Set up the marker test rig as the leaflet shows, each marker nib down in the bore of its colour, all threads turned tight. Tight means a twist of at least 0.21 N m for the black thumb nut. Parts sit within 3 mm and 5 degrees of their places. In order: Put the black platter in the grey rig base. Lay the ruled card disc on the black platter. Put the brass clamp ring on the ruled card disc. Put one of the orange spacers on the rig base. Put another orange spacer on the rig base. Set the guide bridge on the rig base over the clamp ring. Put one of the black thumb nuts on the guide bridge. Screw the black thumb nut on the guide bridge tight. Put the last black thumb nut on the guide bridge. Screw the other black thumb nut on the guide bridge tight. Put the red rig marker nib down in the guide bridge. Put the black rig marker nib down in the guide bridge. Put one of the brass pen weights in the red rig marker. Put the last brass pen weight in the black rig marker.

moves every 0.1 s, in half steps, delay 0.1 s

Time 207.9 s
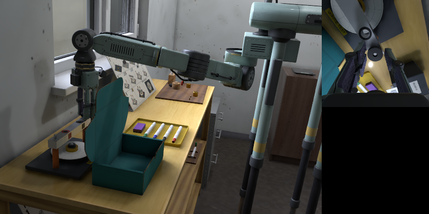C519 R442597514500600500419500559037e531550517

R499500498500388500500
R498500501500388500500e499496502
R500500500500388500500
R500500500500388500500e505486503
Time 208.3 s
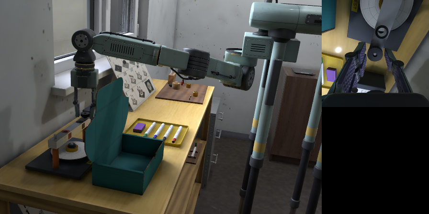C519 R442597513500600500400500495037e531549517

R500502500500390500500
R500500500500388500500
R500500500500394500484e502492501
R502500499500430500500
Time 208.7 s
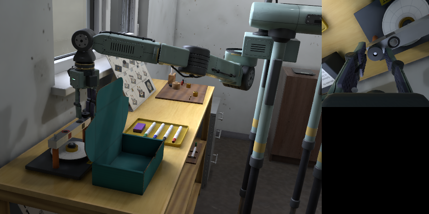C519 R442597514500600500442500419037e531547518

R500498500500468500500
R500500500500498500500
R500500500500518500500
R500500500500556500500
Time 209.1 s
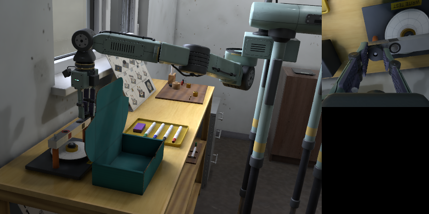C519 R442597514500600500459500409028e532546518

R500500500500590500500e499508498
R500500500501608502490
R500500500500614500500e502502499
R500500500500612500500
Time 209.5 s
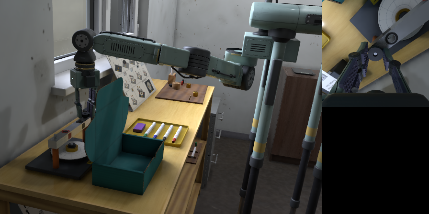C519 R442597514500600500413500450028e532548518

R500500500500612500500
R500500500500612500500e499508498
R500500500500612500500
R498500501500614500500
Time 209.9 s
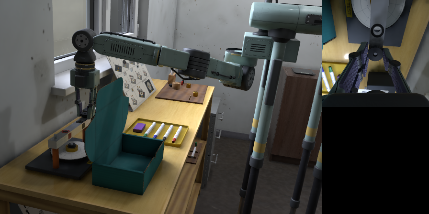C519 R442597514500600500404500527028e531549517

R498500501500612500500e500504500
R498500501500612500500
R498500501500614500500
R498500501500612500500e500504500
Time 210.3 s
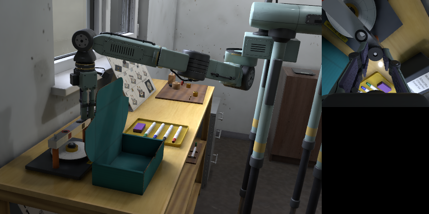C519 R442597514500600500453500588028e531551517

R498500501501612502500
R498500501501612502500
R498500501500612500500e498504501
R498500501500612500500
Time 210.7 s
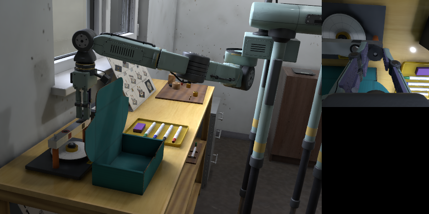C519 R442597513500600500520500598028e531552517

R498500501500612500500
R498500501500612500500e498502501
R498500501502610499500
R498500501502614499500
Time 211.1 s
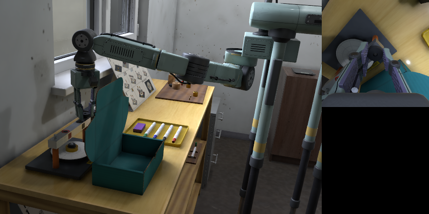C519 R442597513500600500589500546028e531553517

R498500501500614500500e498502501
R499500502500614500500
R498500501500614500500
R499500502500614500500e498502501
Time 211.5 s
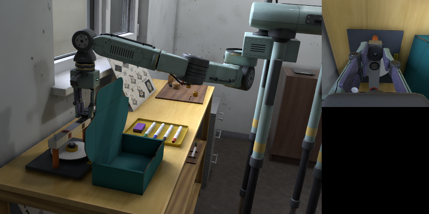C519 R442597513500600500595500469028e531554517

R498500501500614500500
R498500501500612500500
R500500500500604500500e502498499
R500500500500570500500
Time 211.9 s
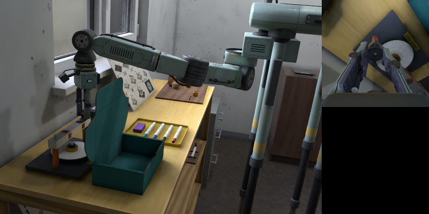C519 R442597513500600500552500415028e530555516

hold
hold
hold
R500500500500502500510
R500500500500504500509
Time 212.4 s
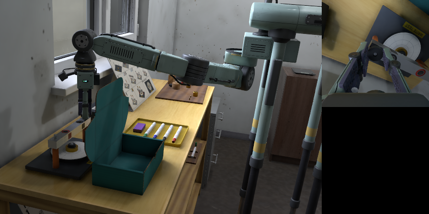C519 R442597513500600500524500403028e531554516

R500500500500494500500
R500500500500476500500
R500500500500440500500
R500500500500408500500
